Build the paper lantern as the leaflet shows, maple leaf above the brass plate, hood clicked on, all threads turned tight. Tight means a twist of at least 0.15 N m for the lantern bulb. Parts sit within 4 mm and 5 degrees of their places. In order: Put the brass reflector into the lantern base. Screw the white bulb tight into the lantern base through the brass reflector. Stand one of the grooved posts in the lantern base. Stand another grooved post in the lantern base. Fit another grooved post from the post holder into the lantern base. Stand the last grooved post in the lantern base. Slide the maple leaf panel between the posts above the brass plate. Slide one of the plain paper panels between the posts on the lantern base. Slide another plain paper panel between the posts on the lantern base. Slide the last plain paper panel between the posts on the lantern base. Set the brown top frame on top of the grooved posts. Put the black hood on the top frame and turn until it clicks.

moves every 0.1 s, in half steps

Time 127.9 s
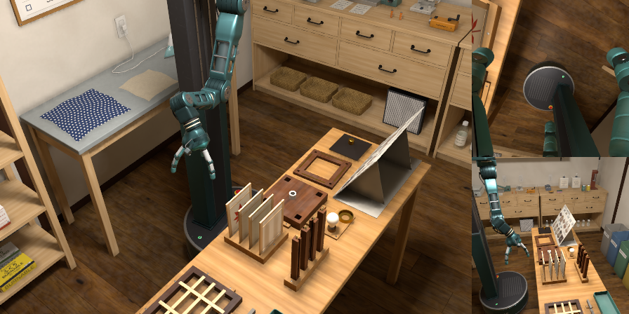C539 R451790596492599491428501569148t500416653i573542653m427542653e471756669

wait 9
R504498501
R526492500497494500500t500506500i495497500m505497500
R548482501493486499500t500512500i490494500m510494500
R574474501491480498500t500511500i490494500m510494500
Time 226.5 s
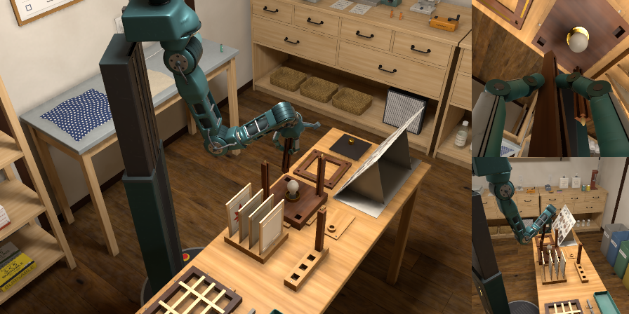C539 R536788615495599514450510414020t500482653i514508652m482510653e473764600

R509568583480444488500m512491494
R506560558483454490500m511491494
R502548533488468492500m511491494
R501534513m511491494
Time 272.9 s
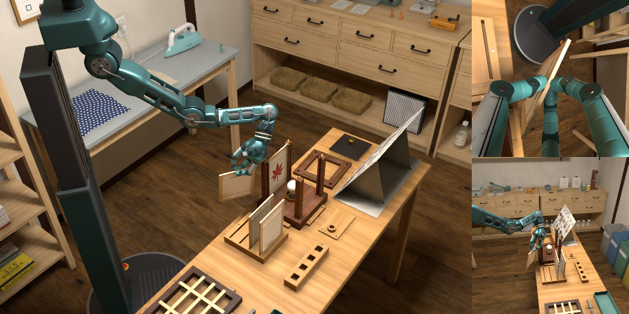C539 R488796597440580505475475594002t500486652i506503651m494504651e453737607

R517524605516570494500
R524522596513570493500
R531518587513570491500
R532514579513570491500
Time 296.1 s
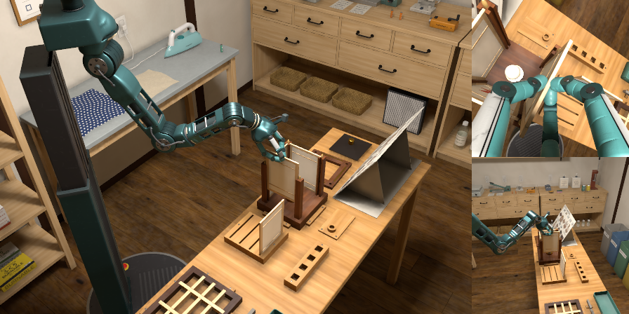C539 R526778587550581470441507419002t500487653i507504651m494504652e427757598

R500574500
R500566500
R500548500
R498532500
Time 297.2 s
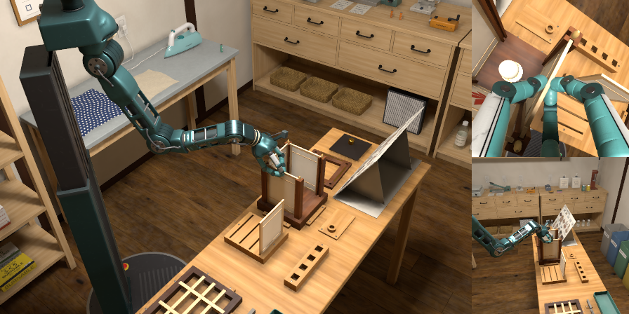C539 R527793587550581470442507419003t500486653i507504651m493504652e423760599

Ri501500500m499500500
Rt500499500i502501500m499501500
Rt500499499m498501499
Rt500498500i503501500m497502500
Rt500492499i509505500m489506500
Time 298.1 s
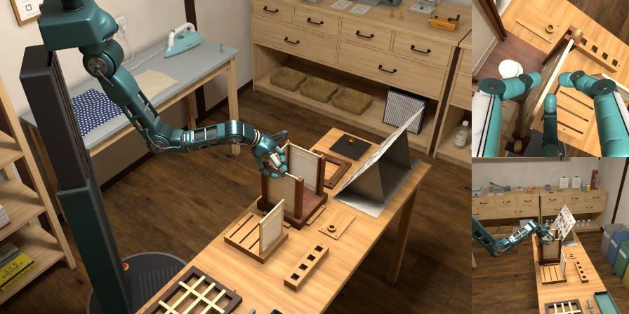C539 R526794587550581470442507419027t500477652i518510652m481511652e423760599

R498460498502502500500
R484438484506510495500
R463432456509522493500
R439444432513532491500
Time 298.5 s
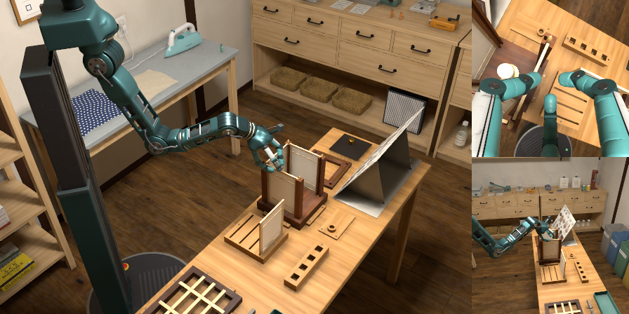C539 R521781580550581469434513426028t500477652i518511652m481511652e421760598

R423458413515534488500
R416470404515534490500
R414478402513534493500
R413484400511534493500
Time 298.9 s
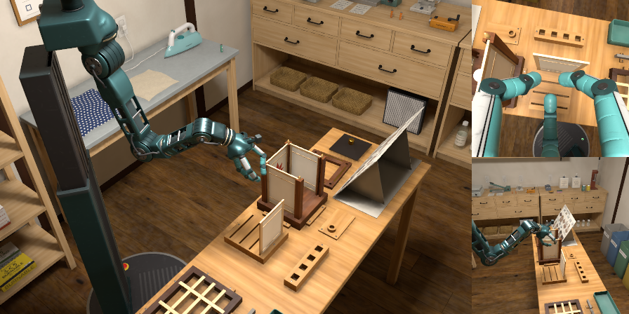C539 R503775560548581466419526447028t500477652i518511652m481511652e410764595

R414488402511534493500
R412488403511534493500
R411490401511534493500
R414490402509532493500
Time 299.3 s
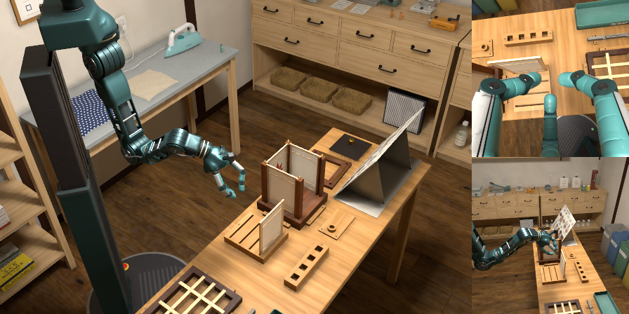C539 R486772541545581462411534468028t500477652i518511652m481511652e401765593

R418490406509532493500
R427492417507528493500
R441494434506524495500
R457496454504518498500
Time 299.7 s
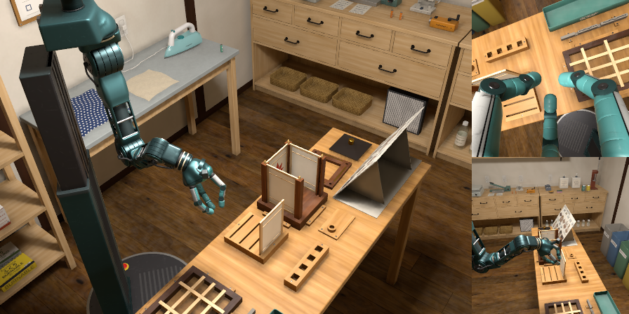C539 R469770522540582459409540490028t500478652i518511652m481511652e398766590

R473496471504510498500
R486498483502506500500
hold
hold
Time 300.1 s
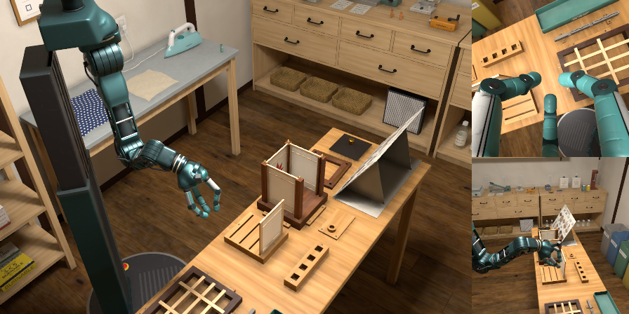C539 R467770519539582458409541494028t500478652i518511652m481511652e397765589

hold
B502500502
R498500500 B507500509
B515500520
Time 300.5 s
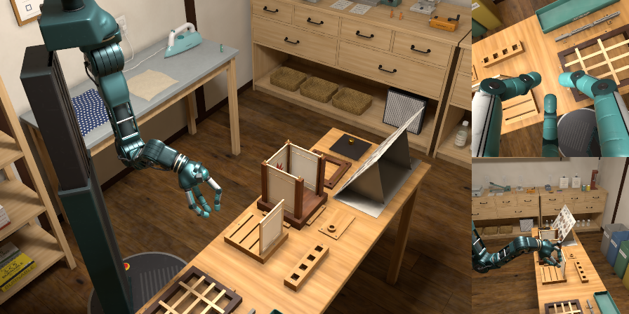C539 R468770520540582459409541494028t500478652i518511652m481511652e398765589

R504502502 B524501535
B532502550
R510502505 B539503561
B545504567
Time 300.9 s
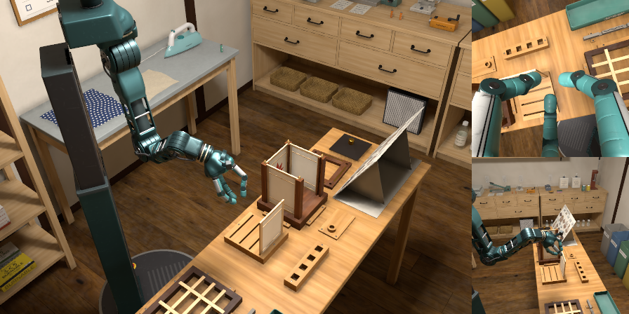C539 R491770537544582464410541483028t500478652i518511652m481511652e411765596

B551505574
R500500504 B555506578
R502500504500498500500 B559506582
B562507583
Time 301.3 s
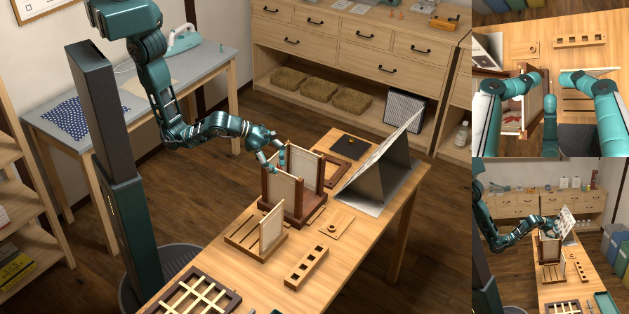C539 R525770573551582475417541463028t500478652i518511652m481511652e433765612

B564507584
B565507582
B565507580
B563507578
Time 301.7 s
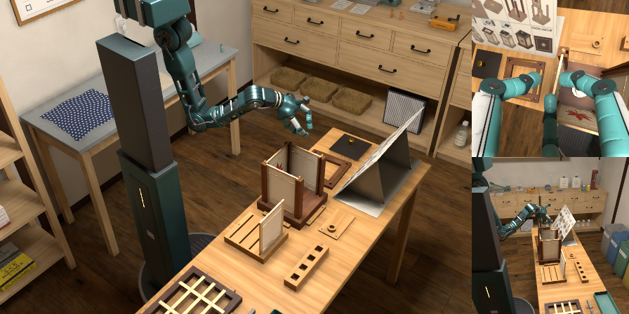C539 R551770616555582487427541445028t500478652i518511652m481511652e454765637

B560506573
B556506567
B552505561
B547504554
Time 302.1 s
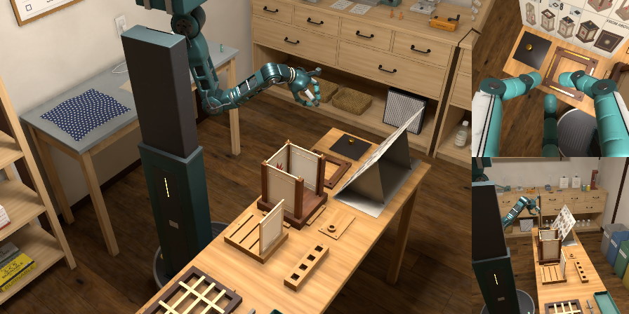C539 R566770668557582500442540429028t500478652i518511652m481511652e467765663

B540504546
R496498496 B533503539
B526503528
R497498494501502499500 B518502517
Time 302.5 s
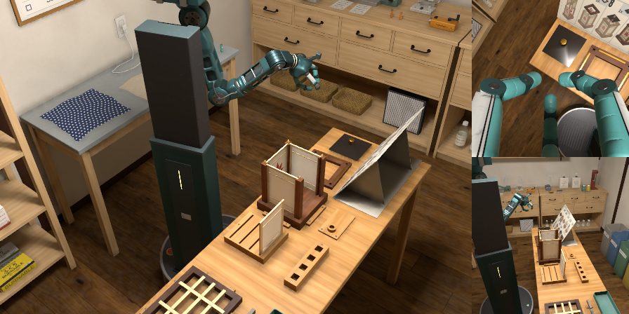C539 R569770696557582507451540423028t500478652i518511652m481511652e472765679

R499498493 B510502507
B506502498
B511502489
B524501477
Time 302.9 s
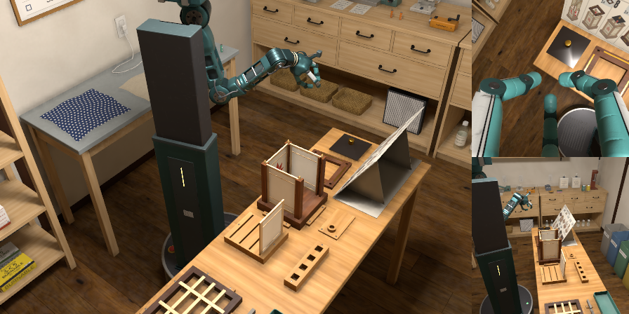C539 R571770698557582507451542424028t500478652i518511652m481511652e473765684

R503502506 B539500461
R507504513 B551499445
B558498438
R507504504 B561497434
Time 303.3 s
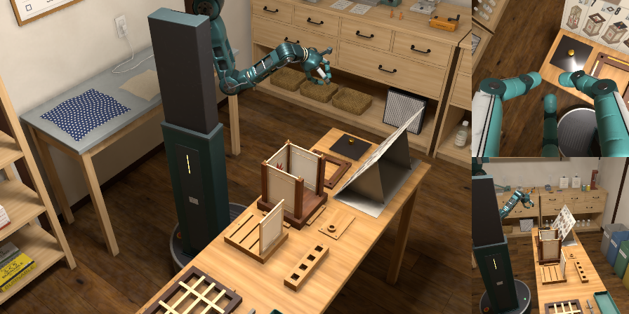C539 R584770704558582500441541430028t500478652i518511652m481511652e484765699

B561496435
B557496440
B550496449
B539497460
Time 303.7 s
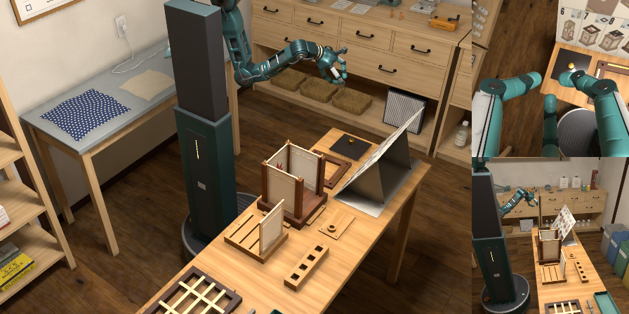C539 R599770703557582491431541440028t500478652i518511652m481511652e499765714

R497498501 B525498473
B511498486
R491496495 B502498492
B499498490
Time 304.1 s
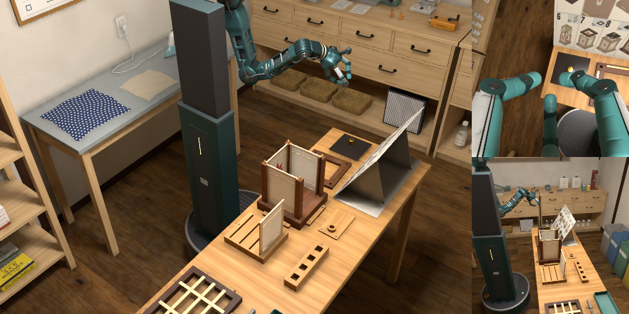C539 R601770700556582488429541443028t500478652i518511652m481511652e504765718

B499498481
R502502501 B500498471
R505502503 B501498462
B501498453
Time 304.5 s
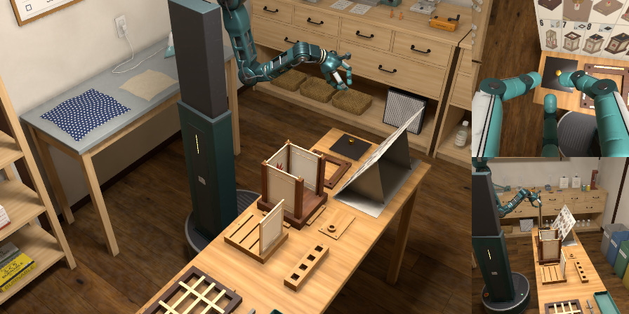C539 R600770690555582484424541449028t500478652i518511652m481511652e505765716

B500498445
B499498439
B499498433
R499500497 B500498427
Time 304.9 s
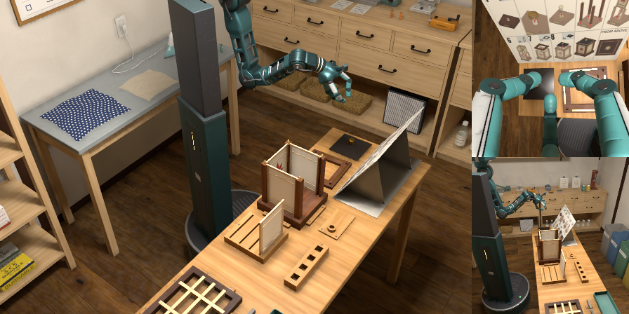C539 R593770665551582473416541466028t500478652i518511652m481511652e505765710

B500498423
B500498421
B500498419
B500498417
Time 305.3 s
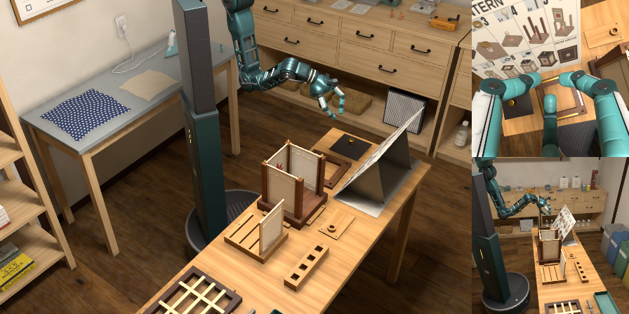C539 R580770638543582462410541487028t500478652i518511652m481511652e505765703

B499498417
B499498418
B499498420
B499498423
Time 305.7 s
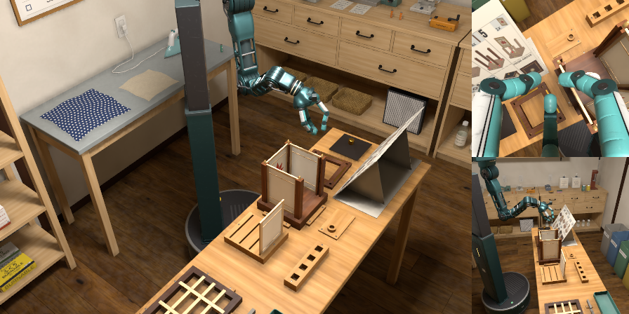C539 R559770615532582453409541509028t500478652i518511652m481511652e503765696

B499498428
B499498432
B499498438
B498498444
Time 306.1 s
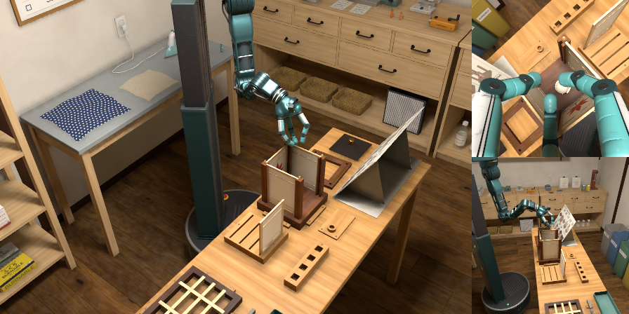C539 R539770600522582447413541527028t500478652i518511652m481511652e499765691

B498498452
R501500502 B499498459
B499498468
R503500501 B498497478
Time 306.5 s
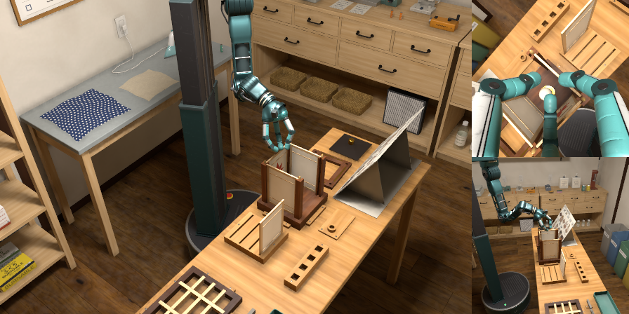C539 R526770594516582445416541536028t500478652i518511652m481511652e497765688

B498497487
R501500502
hold
R501500502
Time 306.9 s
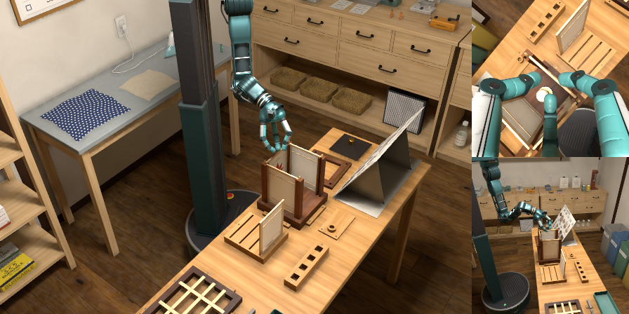C539 R525770593515582445417541538028t500478652i518511652m481511652e496765687

hold
hold
hold
R496506476502504506500 B500500500
R490514449503508512500
